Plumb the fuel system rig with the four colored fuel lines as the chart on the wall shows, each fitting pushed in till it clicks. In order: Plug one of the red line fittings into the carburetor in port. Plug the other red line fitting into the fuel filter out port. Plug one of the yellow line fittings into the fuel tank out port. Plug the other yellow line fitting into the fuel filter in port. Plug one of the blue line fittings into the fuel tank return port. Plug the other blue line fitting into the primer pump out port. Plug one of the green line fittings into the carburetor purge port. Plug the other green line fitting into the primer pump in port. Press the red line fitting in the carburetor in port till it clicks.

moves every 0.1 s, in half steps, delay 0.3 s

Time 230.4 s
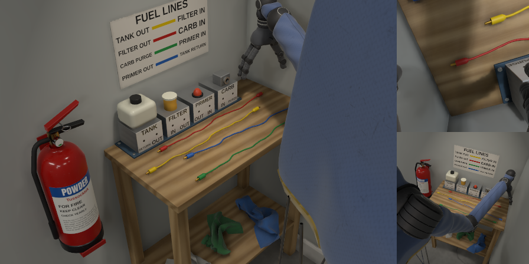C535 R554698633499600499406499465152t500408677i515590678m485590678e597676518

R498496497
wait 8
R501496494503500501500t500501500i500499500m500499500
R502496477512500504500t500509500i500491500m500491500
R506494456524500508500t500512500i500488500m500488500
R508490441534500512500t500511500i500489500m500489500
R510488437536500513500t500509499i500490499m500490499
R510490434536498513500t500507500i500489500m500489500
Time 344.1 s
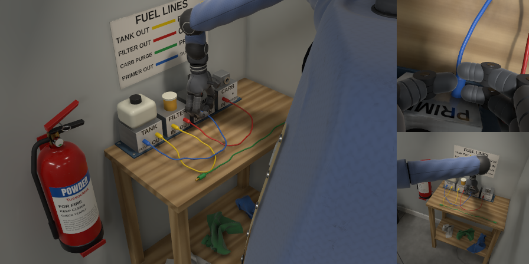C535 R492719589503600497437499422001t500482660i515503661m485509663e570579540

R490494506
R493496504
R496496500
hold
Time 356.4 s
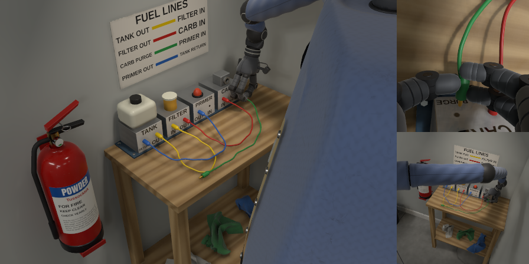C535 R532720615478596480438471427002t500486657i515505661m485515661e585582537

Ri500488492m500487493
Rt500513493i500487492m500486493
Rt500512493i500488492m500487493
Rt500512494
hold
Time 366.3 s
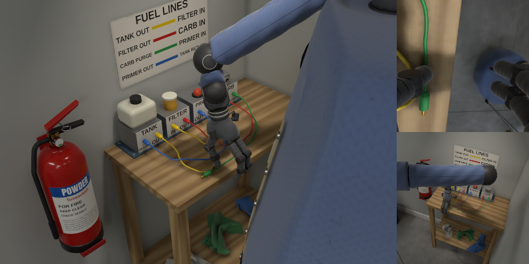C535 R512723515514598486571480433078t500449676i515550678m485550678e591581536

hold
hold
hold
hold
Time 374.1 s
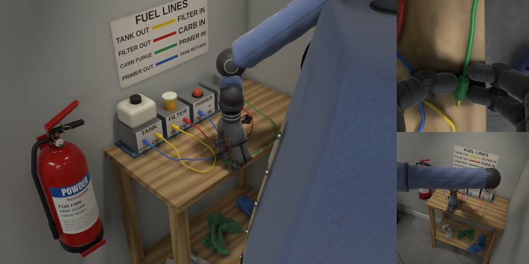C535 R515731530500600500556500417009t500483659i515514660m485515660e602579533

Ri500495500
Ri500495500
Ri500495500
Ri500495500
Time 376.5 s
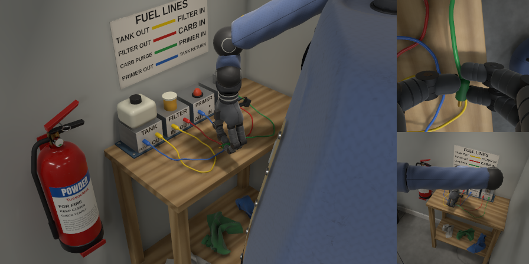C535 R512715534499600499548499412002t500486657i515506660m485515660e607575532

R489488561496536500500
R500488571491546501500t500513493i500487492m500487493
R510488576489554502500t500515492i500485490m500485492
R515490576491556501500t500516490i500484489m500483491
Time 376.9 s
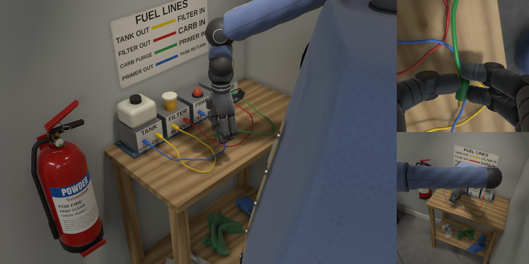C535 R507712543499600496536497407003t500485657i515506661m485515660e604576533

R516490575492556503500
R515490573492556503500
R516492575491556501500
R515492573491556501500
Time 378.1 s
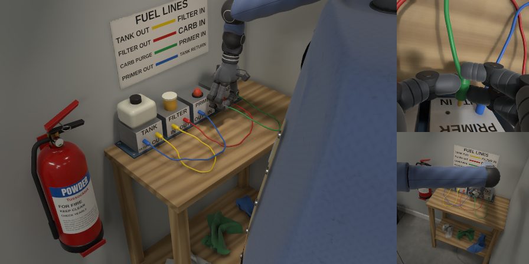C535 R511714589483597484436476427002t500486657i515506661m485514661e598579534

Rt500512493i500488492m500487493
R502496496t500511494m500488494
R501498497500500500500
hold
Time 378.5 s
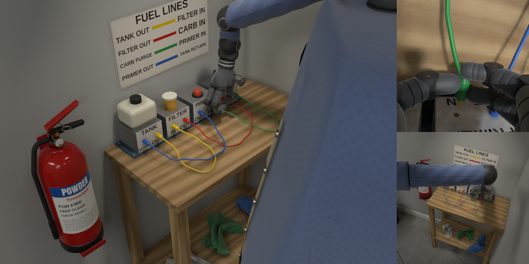C535 R508720593483597484436477426002t500486657i515506661m485514661e591581536

hold
R498496501501502502500
R495494503505504504500
R494494506505506504500
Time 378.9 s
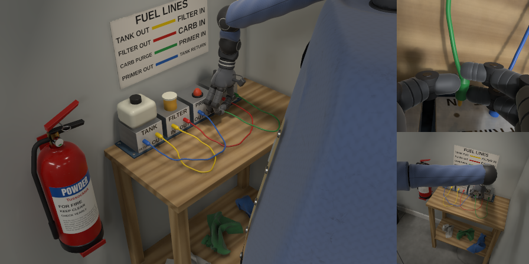C535 R508720593483597484436477426002t500486657i515506661m485515661e590581536

R494496506
R493496507501502502500t500512493m500487493
R491496508t500512494
R493496507
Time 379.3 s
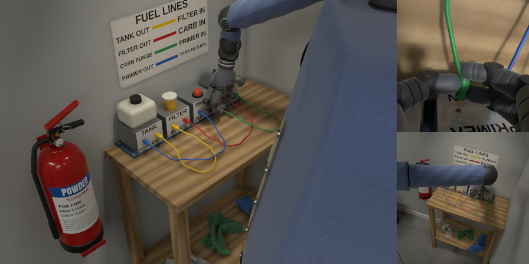C535 R507720595480597487435477428002t500486657i515506661m485515661e592581536

R493498504
Rt500512493
R497496499t500514492i500486490m500485492
Rt500516491i500484489m500484491
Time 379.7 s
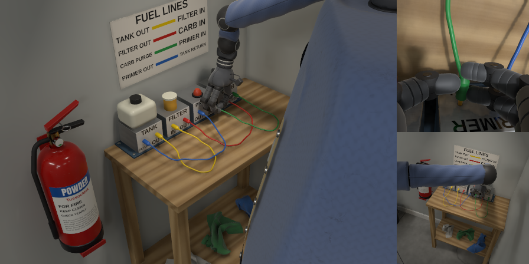C535 R505720597480597487434477428002t500486657i515506662m485515661e590582536

Rt500516490m500483491
hold
R497496502
R494496506
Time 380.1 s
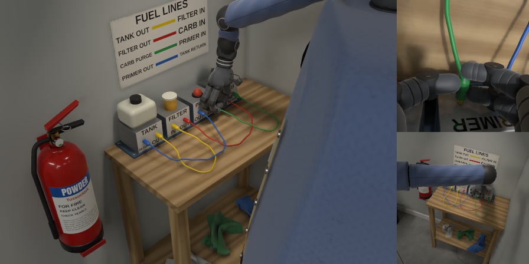C535 R505720597480597487434477428002t500486657i515506662m485515661e589582537

R489496509
R488496510
R487494513
R485494514
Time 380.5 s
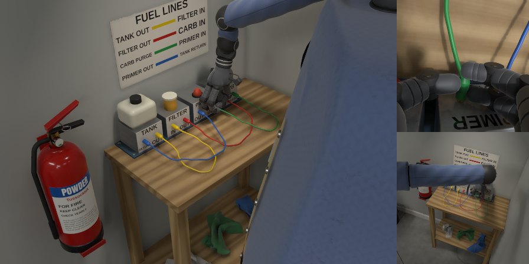C535 R504720598480597487434477428002t500486657i515506662m485515661e589582537

R487494513
R487492513
R485492514
hold
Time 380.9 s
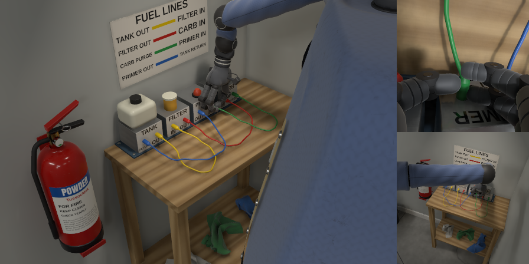C535 R503720599480597487434477428002t500486657i515506662m485515661e586583537

R489492509
R493494504
R496494500
R499494498
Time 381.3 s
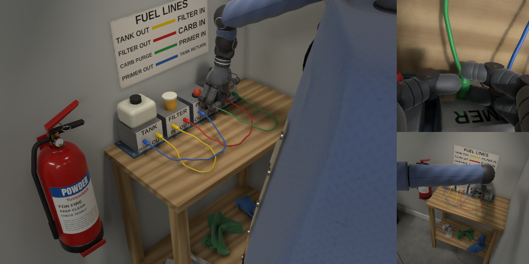C535 R503720599480597487435477428002t500486657i515506662m485515661e586583537

hold
hold
R498496497t500516491
R500496496t500510494i500491492m500489493
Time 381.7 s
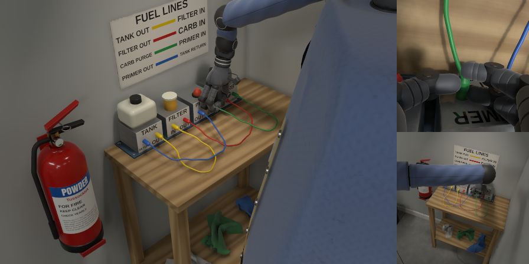C535 R503720599480597487435477428002t500486657i515506662m485515661e587583537

Rt500499500i500506497m500499497
Rt500491503i500512499m500507499
Rt500490503i500513498m500508500
Rt500489503i500512498m500508500
Rt500494500i500507499m500506500
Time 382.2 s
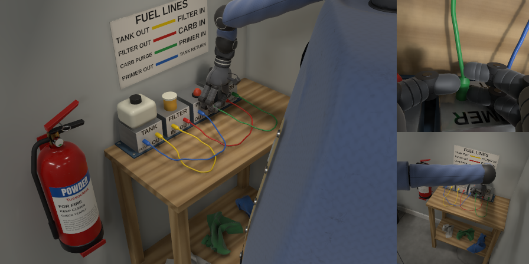C535 R503720599480597487434477428006t500485657i515512662m485515660e587583537

R502496496t500495501i500502500m500504500
Rt500497500
R508492497t500490500i500506501m500507500
R512482497t500481503i500515505m500514505
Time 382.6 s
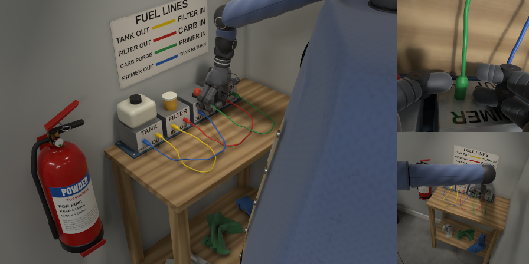C535 R503720599480597487434477428025t500476659i515524660m485524660e587583537

R517472497t500474512i500519513m500517513
R518468495500500500500t500471514m500512512
R522462493501500497500t500478510i500508508m500507508
R523452488502500496500t500487504
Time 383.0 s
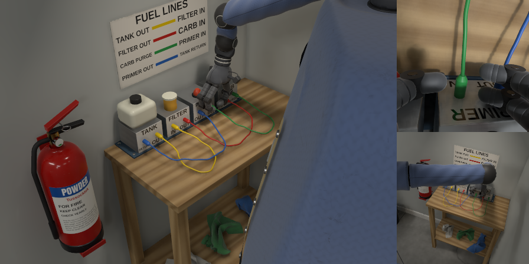C535 R504718598480597488434477428037t500470659i515528661m485530661e589582537

R521442473503500493500t500497500
R522434448504498491500t500508499
R523434428505498490500t500511499
R523434417507498489500t500510500
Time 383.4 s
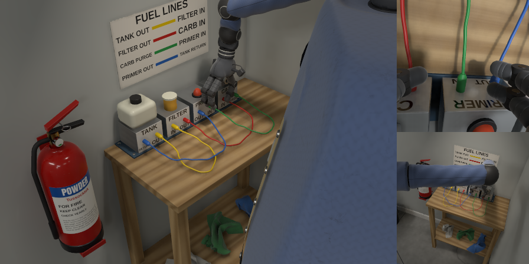C535 R507711597482598489434479428078t500443673i515543673m485543673e595579535

R521438413506498487500t500506500
R521442413506498487500
R520448419504498488500
R518452427505498490500e522498491
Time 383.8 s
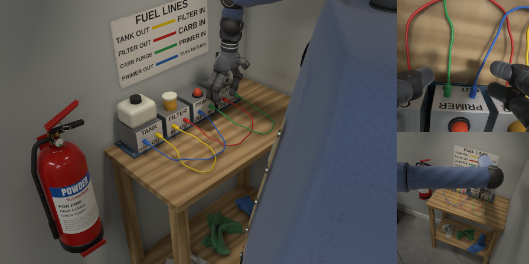C535 R513696582489599495433489426068t500453672i515543674m485544673e607573532

R514460439504500491500e515502493
R511470453500500493500e508502497
R507480470500500496500e499502503
hold
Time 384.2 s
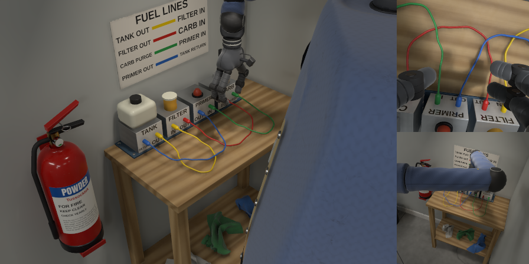C535 R517686567497600500434498425066t500455672i515543674m485544673e615570528

hold
hold
hold
R500504512502500499500t500505494i500492487m500491487
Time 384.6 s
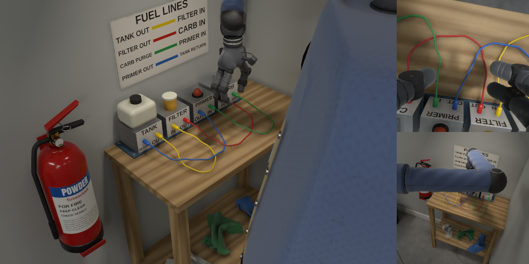C535 R518683562500600500433500425066t500455672i515543674m485544673e617570527

R499514529502500496500t500512488i500488487m500488487
R499526548504500495500t500512488i500489489m500489489
R499534562507502493500t500508492i500490496m500490496
R501544580509502492500i500491499m500490499
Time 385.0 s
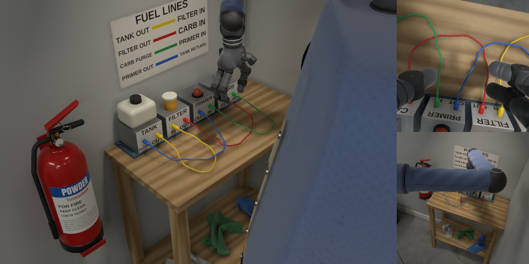C535 R518684564501600501433501426058t500458669i515538668m485538668e617571528

R499552593511502491500t500502499i500494500m500493500
R499556600512502490500t500503500i500494500m500495500
R500554597512502490500t500506500i500495500m500496500
R499548588512502490500t500506500
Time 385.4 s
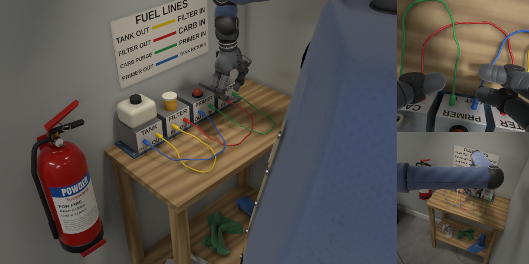C535 R518693580506600504433507426035t500469659i515526660m485525660e608573531

R499538574511502491500t500505500
R500528557510500494500t500504500
R501520539t500504500m500499500
R501508521506500498500t500501499i500498499m500497499
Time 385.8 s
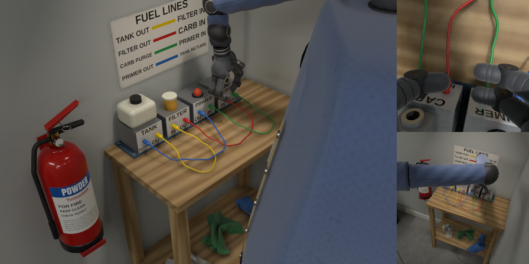C535 R518704598512599509432515428025t500473659i515521660m485521660e593578536

Rt500502500i500499500m500499500
Rt500501500
Ri500501500m500501500
R501500497
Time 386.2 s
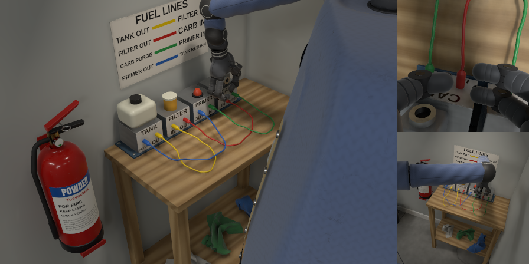C535 R517709608516598514433521429020t500477658i515520660m485519660e586581537

R498514504
R498528511e470514505
R499536513e464514506
R499536510
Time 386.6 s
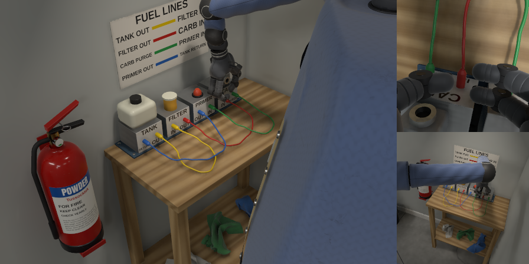C535 R517709608516598514433521429019t500478659i515520660m485520660e586581537

R503530505503502501500
R506524501
R504510500501500502500
hold
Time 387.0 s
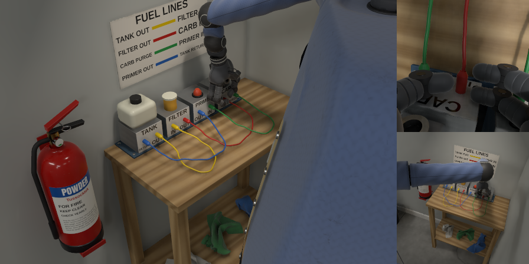C535 R517718611516598514433521429019t500478659i515520660m485520660e581583538

hold
hold
hold
Rt500504500i500496500m500496500
Rt500505500i500495500m500495500
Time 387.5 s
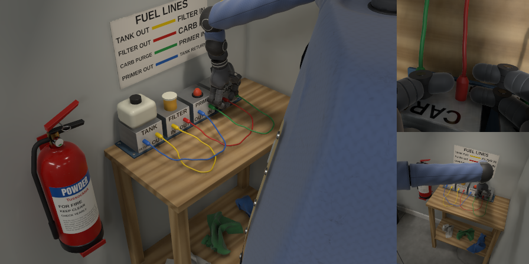C535 R517720611515598515432521429019t500478659i515520660m485520660e580584538

Rt500505500i500495500
Rt500504500i500495500m500495500
Rt500498500i500495500m500498500
Ri500495500m500500499
Ri500495500
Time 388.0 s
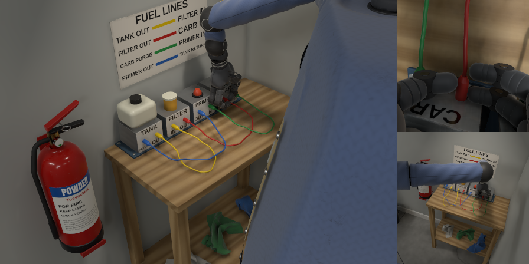C535 R517720611515598515432521429011t500483659i515516660m485516660e580584538

Ri500495500
Ri500494500
hold
Ri500494499m500500501
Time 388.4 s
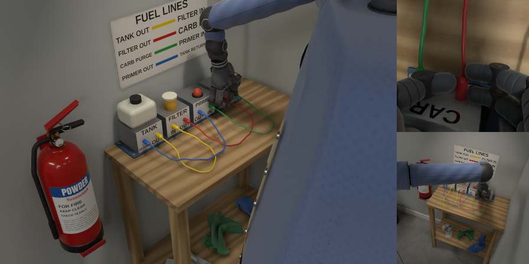C535 R517720611515598515432521429010t500481659i515511661m485516660e580584538

Rt500505498i500496497m500498499
Rt500511495i500492495m500493497
Rt500516491i500488492m500489494
Rt500511494i500491495m500493497
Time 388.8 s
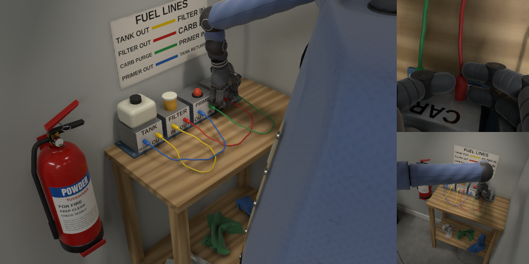C535 R517720611515598515432521429009t500480659i515508661m485516660e580584538

Rt500510495m500493497
Rt500511494i500490494m500492496
Rt500512494i500489494m500491496
Rt500512493
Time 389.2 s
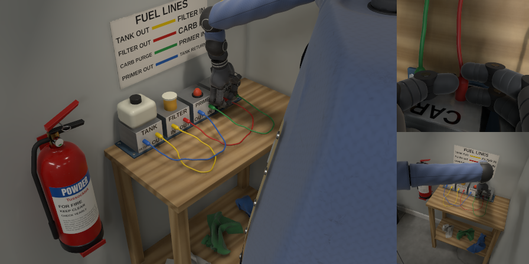C535 R517720611515598515432521429005t500484658i515507660m485514659e580584538

hold
Rt500512493i500488493m500490496
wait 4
R499496498
R497496502
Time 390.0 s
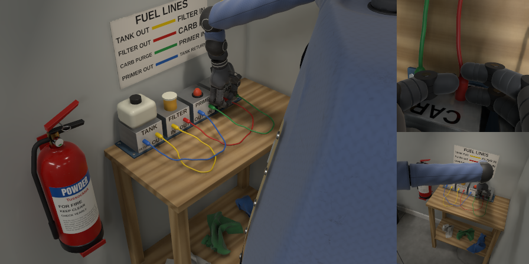C535 R517720611515598515432521429004t500484658i515507660m485514659e580584538

R495496503t500514492i500488493m500490495
R493496504t500515491i500486492m500488494
R492496505t500517490i500485491m500487493
Rm500486493
R495496503
R497496502t500517490
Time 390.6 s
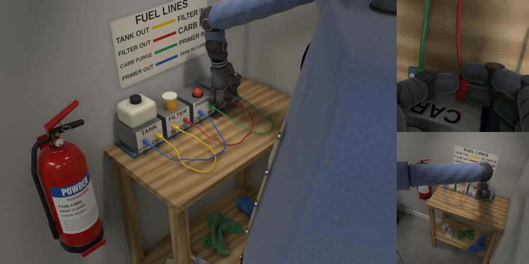C535 R517720611515598515433521429004t500484658i515507661m485514659e580585538

R497496499
R499496498
hold
hold
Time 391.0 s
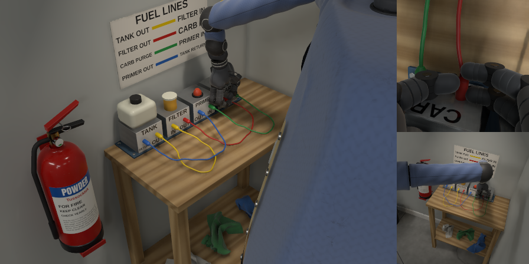C535 R517720611515598515433521429003t500485658i515507661m485514659e580585538

R499496498t500515491i500487492m500487494
Rt500507496i500497496m500495497
Rt500497500i500509499m500503500
Rt500494501i500513499m500506500
R500496496t500493501i500512499m500506500
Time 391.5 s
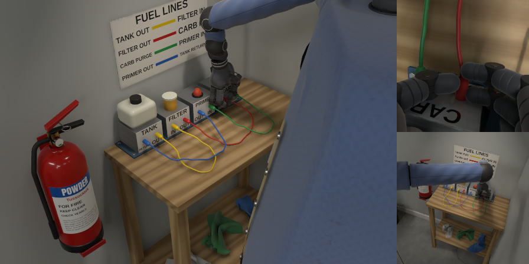C535 R517720611515598515433521429003t500485658i515507661m485514660e580584538

Rt500494501m500506501
Rt500498500i500503500
Ri500499500m500503501
R501494497
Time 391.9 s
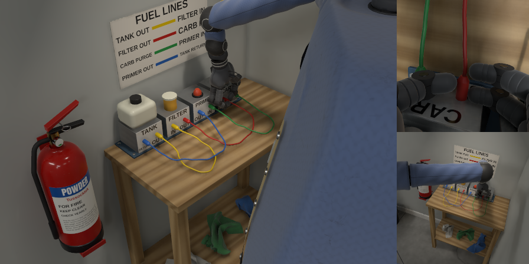C535 R517720611515598515433521429015t500480659i515518660m485518659e580584538

R500486496t500501500i500499500
R497474492
R498466489
R501460490m500499500
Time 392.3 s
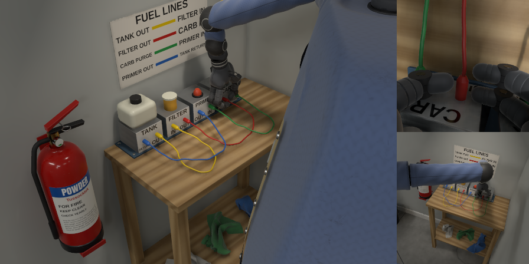C535 R517720611515598515432521429020t500478659i515520660m485522660e580584538

R506454487497500502500m500498500
R513446480495500503500
R527438468493498507500
R543432459491498508500
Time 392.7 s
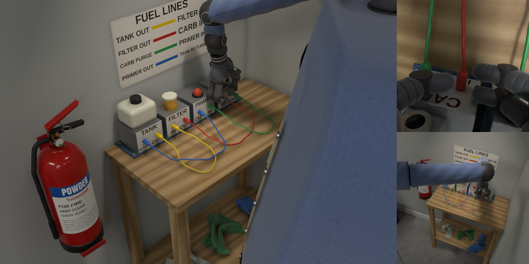C535 R517713610515598515432521429020t500479659i515520660m485522661e583582538

R558434449491498508500
R565440442491498508500
R569442440489498509500
R567444441489498509500
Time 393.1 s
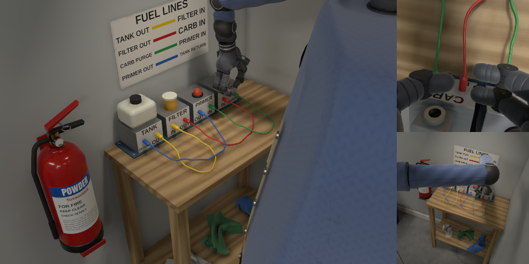C535 R523701603510599510432514428019t500479659i515520660m485520660e595577535

R558450447489498509500
R551456454490500506500
R540466465492500505500e543494478
R527476476
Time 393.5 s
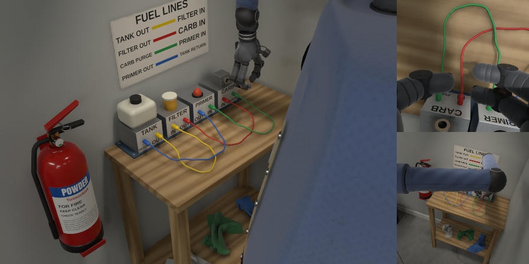C535 R537689592504600505433506426019t500479659i515520660m485520660e616571528

R515486486497498502500
hold
hold
hold
